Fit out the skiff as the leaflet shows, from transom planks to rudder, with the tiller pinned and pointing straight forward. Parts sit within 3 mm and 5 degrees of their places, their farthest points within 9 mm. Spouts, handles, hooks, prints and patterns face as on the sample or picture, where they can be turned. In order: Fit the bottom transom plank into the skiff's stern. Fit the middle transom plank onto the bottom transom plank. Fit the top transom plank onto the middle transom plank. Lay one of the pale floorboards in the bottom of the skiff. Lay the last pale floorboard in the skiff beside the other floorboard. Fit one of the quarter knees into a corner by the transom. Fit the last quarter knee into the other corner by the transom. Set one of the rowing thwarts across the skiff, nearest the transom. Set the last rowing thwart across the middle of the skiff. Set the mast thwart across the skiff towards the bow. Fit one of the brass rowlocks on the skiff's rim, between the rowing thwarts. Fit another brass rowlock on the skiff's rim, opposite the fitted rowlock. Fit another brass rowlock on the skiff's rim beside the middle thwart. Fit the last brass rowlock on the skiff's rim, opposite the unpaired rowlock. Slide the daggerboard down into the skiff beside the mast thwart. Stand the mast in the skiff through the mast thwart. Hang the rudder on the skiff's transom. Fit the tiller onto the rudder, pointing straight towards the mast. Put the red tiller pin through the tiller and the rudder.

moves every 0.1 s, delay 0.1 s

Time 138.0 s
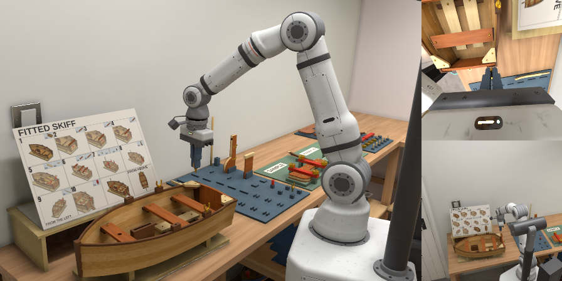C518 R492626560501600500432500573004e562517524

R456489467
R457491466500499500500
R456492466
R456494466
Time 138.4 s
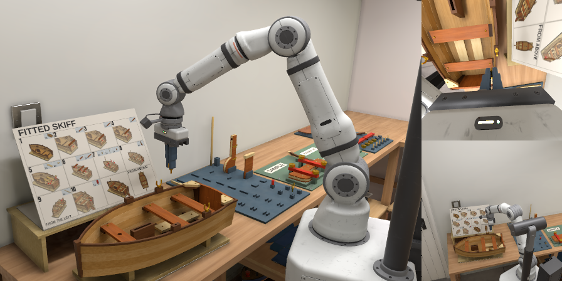C518 R474622546501600500430500572004e553520520

R456498466
R456502467499499501500
R459510469
R466518473500499500500
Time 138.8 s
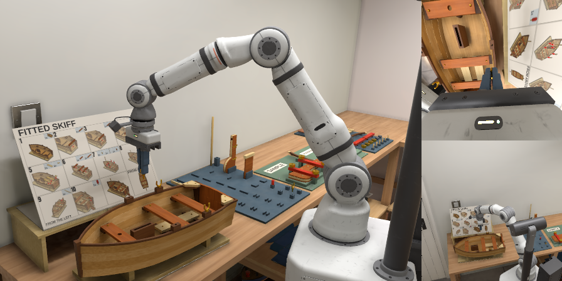C518 R455621531500600500430500571004e541527516

R479521483
R491519493
R498512500
R500507500
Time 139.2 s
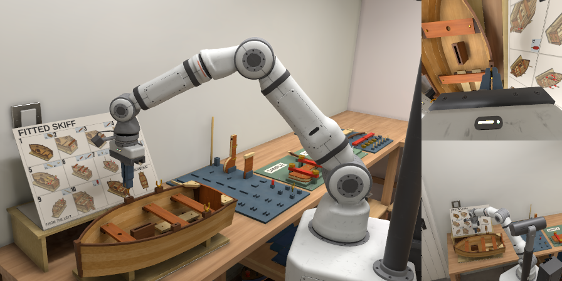C518 R447630525501600500429500571004e531534514

hold
hold
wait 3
R501501500
R501503500
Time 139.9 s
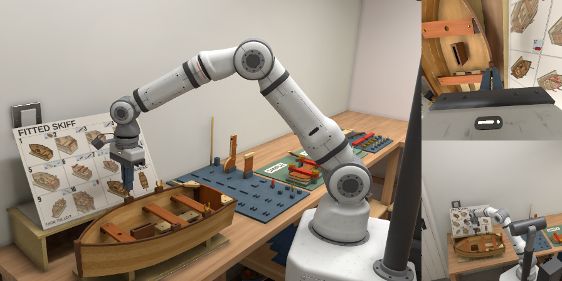C518 R447631525500600500429500571004e531534514

R501505501
R501506501
R501506500
R501506500
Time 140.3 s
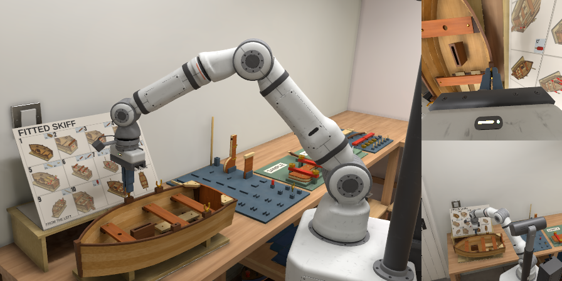C518 R447633525501600500429500571004e530535514

R500506500
R500505500
R500505500
R501504500
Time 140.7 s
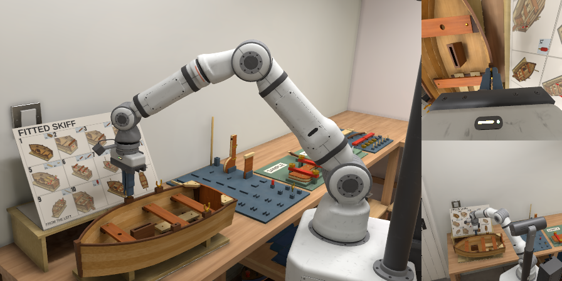C518 R447635525501600500429500571004e529535514

hold
hold
R500500500500500500500
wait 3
R500500500500500500513
hold
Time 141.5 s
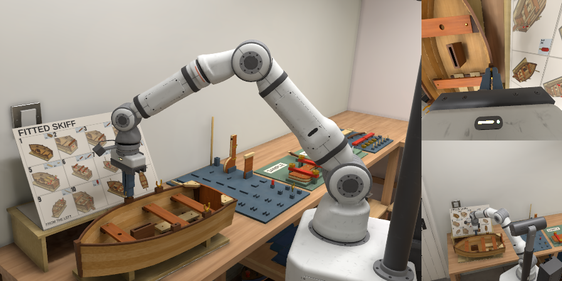C518 R447636525500600500429500571004e529535514

hold
hold
hold
hold
R500491500
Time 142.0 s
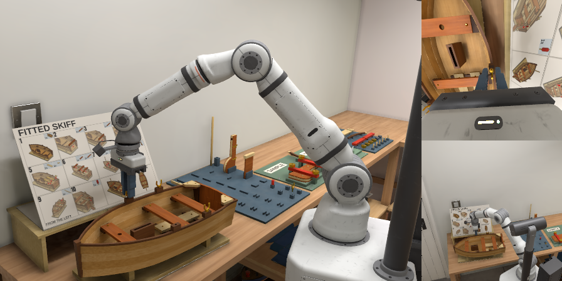C518 R447636525500600500429500571017e529535514

R503482501
R514476510
R527477520500499500500
R539485528
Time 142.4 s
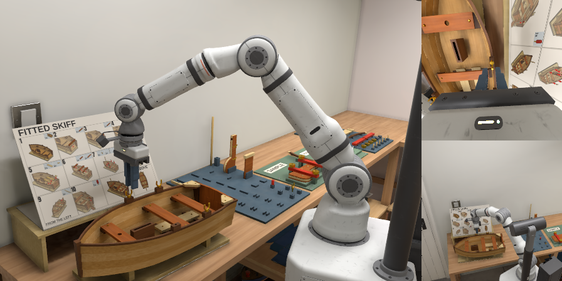C518 R451628528500600500429500571017e533532515

R545494531500499500500
R546500532500498500500
R546503532
R546505532500499499500
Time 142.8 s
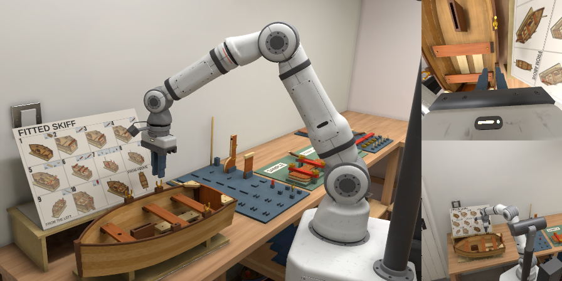C518 R470626541499600500428500569017e546523519

R546506532500499499500
R546507532
R546508532501499500500
R546509532501498500500
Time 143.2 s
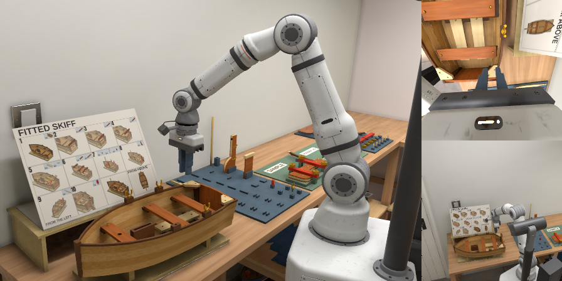C518 R489629555500600499427500568017e558518523

R546509532
R545509532500499499500
R545510532500499499500
R545511532501498499500
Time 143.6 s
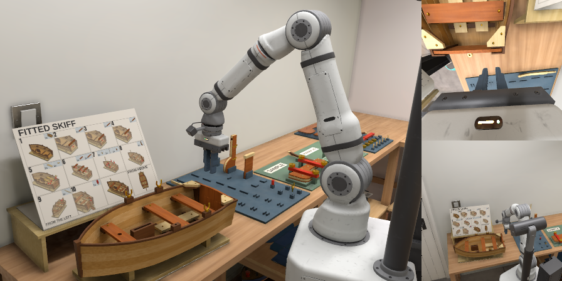C518 R509633569500600499425500566017e566516526

R545511532
R545511532500499500500
R545512532500499500500
R545513533
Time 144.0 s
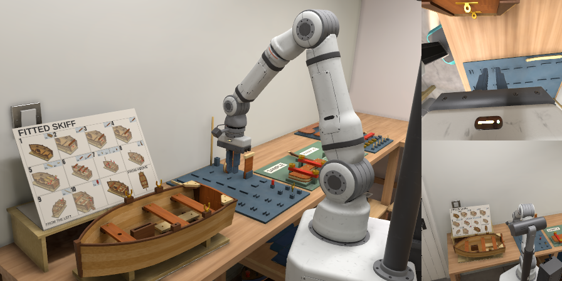C518 R528638583499600499424500565017e572516532

R545513532501499499500
R545513532501498499500
R544513532
R544514532500499499500
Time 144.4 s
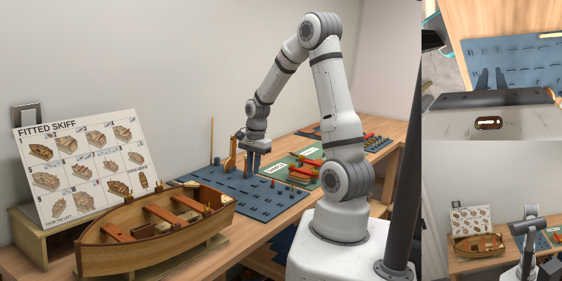C518 R548644597500600500423500563017e577517540

R544515532500499499500
R544515532500498500500
R544516533
R544517532501499499500
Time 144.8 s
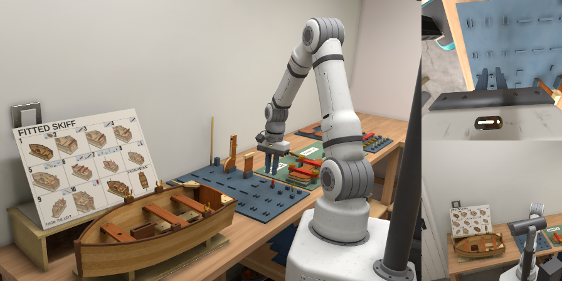C518 R567650610499600499421500562017e583521551

R543518532501499499500
R542518531
R538519528500499499500
R527518520
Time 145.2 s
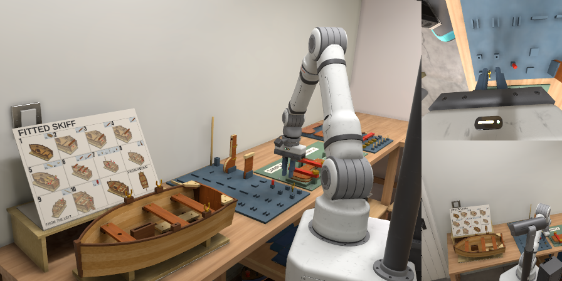C518 R585658624500600499421500561017e590527563

R514515511501499500500
R505511504
R501507501
R500503500
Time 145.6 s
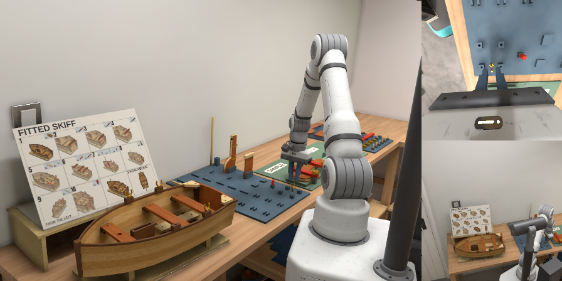C518 R591664628500600500420500560017e594532570

hold
hold
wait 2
R500509499
R500518499500499500500
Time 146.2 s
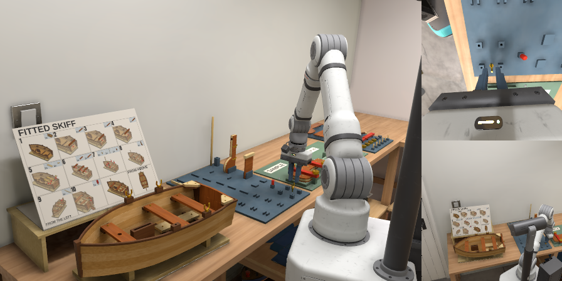C518 R591664628500600500420500560017e594533570

R500517499
R500509500
R501503499
R501501500
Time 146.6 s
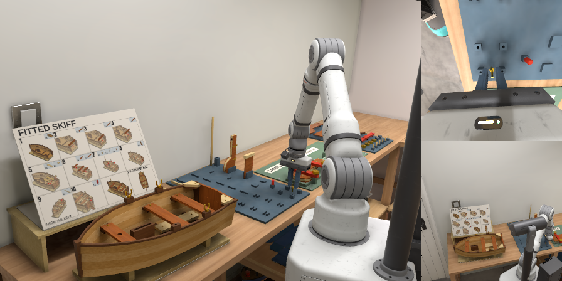C518 R591670628500600500419500559017e593536574

R500500500
R500500500500500500483
hold
R500500500
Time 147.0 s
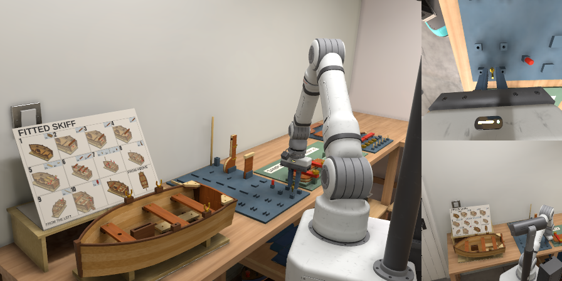C518 R591671628500600500419500559017e594536574

hold
hold
hold
hold
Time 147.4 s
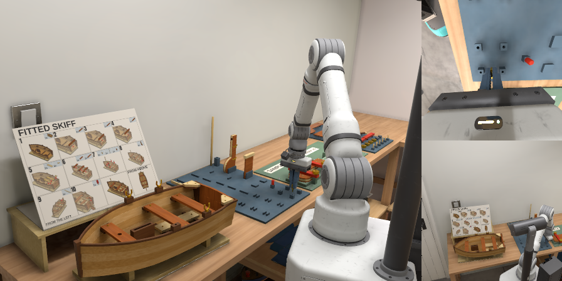C518 R591671628500600500419500559004e594536574

hold
R500491500
R498482498
R491476487
R482475475500501500500
